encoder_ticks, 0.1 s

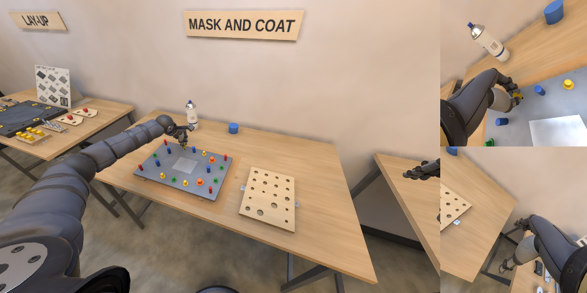R joints 94 86 -74 123 -101 77 -142, 460 -370 278, 0 0 -100, 100 0 0, 96, tips 15 -12 123, 21 106 124, 4 106 125, -13 107 122, -28 104 102. L joints 60 53 -63 75 52 -56 37, 665 405 63, 0 -1 -100, -98 -20 0, 4, tips 16 -37 124, 24 -56 126, 7 -56 125, -10 -42 56, -22 -42 51. Torso joints 735. Base. Head 18 41. Camera 130 26 594, 71 23 -66, 31 -95 0
3114,3030,1203,3445,894,2919,428,96,15,-12,123,21,106,124,4,106,125,-13,107,122,-28,104,102,2732,2650,1329,2900,2636,1411,2467,4,16,-37,124,24,-56,126,7,-56,125,-10,-42,56,-22,-42,51,735,0,0,2048,2251,2518

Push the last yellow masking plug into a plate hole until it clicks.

3114,3029,1203,3445,894,2919,428,96,15,-12,123,21,106,124,4,106,125,-13,107,122,-28,104,102,2729,2647,1329,2892,2636,1418,2464,0,17,-50,120,22,-49,122,6,-49,122,-11,-43,56,-21,-42,51,735,0,0,2048,2251,2518
